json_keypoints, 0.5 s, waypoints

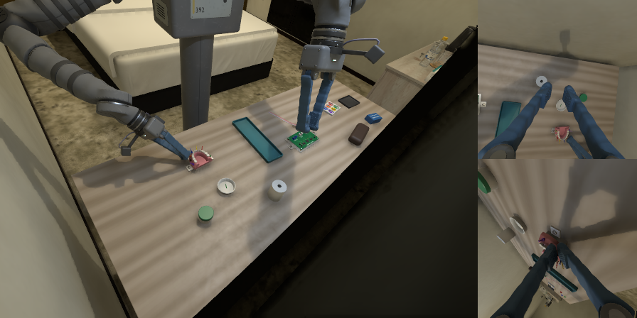R 449 -304 40, 47 57 -68, -73 -18 -66, 1. L 712 -123 306, 35 -20 -91, -1 -98 21, 22. Camera 896 -529 609, -45 49 -75, 60 79 16
{"right": {"points": [393.3, -372.4, 120.9, 457.2, -302.2, 46.7, 441.6, -305.9, 32.8]}, "left": {"points": [669.6, -99.1, 415.9, 712.0, -143.4, 310.6, 712.4, -102.4, 301.8]}}

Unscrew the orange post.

{"right": {"points": [396.6, -368.9, 126.8, 453.2, -293.0, 52.3, 453.2, -308.3, 39.4]}, "left": {"points": [669.5, -99.2, 415.9, 711.9, -143.5, 310.6, 712.3, -102.5, 301.9]}}
